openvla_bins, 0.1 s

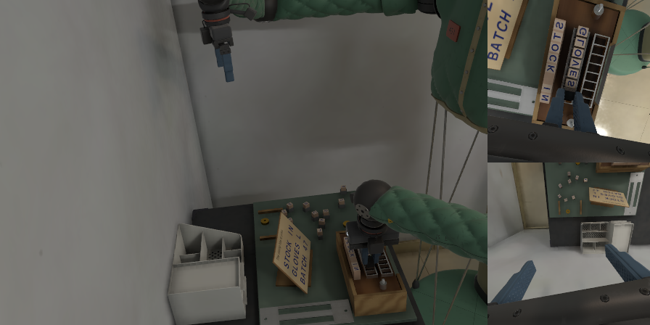R -48 -241 1267, 13 85 51, 21 48 -85, 110. L 304 230 1183, 13 72 68, 99 -12 -6, 15. Camera 961, -13 -85 -51

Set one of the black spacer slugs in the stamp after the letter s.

128 128 128 128 128 128 255 129 131 129 128 128 128 23
